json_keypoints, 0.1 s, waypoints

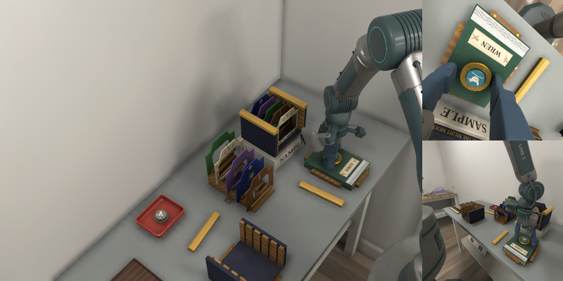R 512 -213 40, -5 8 -100, -48 87 9, 67. Base. Camera -78 592 1159, 58 -38 -72, -61 -79 -8
{"arm": {"points": [517.6, -222.3, 159.8, 533.0, -251.2, 36.3, 490.9, -175.0, 44.2]}, "base": [0.0, 0.0, 0.000]}

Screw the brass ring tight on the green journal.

{"arm": {"points": [509.8, -229.8, 159.4, 537.7, -246.5, 35.9, 462.4, -202.8, 43.9]}, "base": [1.1, 0.1, 0.000]}
